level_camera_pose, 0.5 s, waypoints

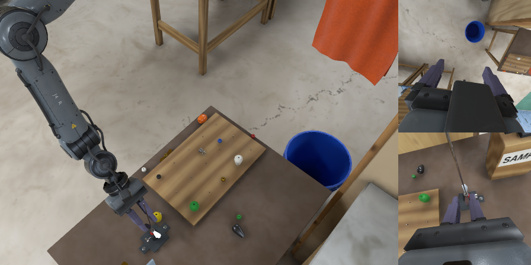R -139 960 340, 52 71 -48, -67 0 -74, 25. L 631 448 936, 0 100 0, -68 0 -74, 94. Base. Camera 1040, 0 84 55, 100 0 0
R465740335552571452433500426025 L658612484500600500432500426094 B500500500

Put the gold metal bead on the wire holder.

R476740343552571452433500426025
